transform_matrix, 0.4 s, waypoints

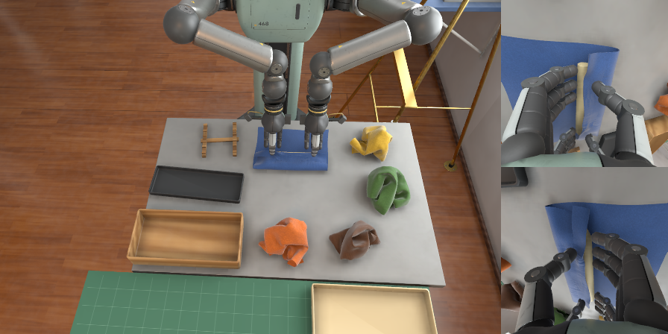R 514 -14 825, 29 -1 -96, -96 2 -29, 22, tips 0 -20 145, 23 19 147, 0 19 146, -23 19 147. L 515 128 824, 30 1 -95, 95 -2 30, 21, tips 0 20 145, 23 -18 147, 0 -18 147, -23 -18 147. Base. Camera 1269 -16 1870, -54 -6 -84, -5 100 -4
right matrix: -0.023 -0.956 0.291 0.514 -1.000 0.022 -0.005 -0.014 -0.002 -0.291 -0.957 0.825; gripper: 0.022; thumb: 0.000 -0.020 0.145; index: 0.023 0.019 0.147; middle: 0.000 0.019 0.146; ring: -0.023 0.019 0.147
left matrix: 0.016 0.953 0.303 0.515 1.000 -0.021 0.013 0.128 0.018 0.303 -0.953 0.824; gripper: 0.021; thumb: 0.000 0.020 0.145; index: 0.023 -0.018 0.147; middle: 0.000 -0.018 0.147; ring: -0.023 -0.018 0.147
base: 0.000 0.000 0.000

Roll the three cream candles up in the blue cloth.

right matrix: -0.023 -0.974 0.226 0.507 -1.000 0.023 -0.006 -0.014 0.000 -0.226 -0.974 0.825; gripper: 0.028; thumb: 0.000 -0.023 0.145; index: 0.023 0.021 0.147; middle: 0.000 0.021 0.146; ring: -0.023 0.021 0.147
left matrix: 0.017 0.971 0.239 0.510 1.000 -0.020 0.011 0.128 0.016 0.238 -0.971 0.823; gripper: 0.028; thumb: 0.000 0.023 0.145; index: 0.023 -0.021 0.147; middle: 0.000 -0.021 0.147; ring: -0.023 -0.021 0.147
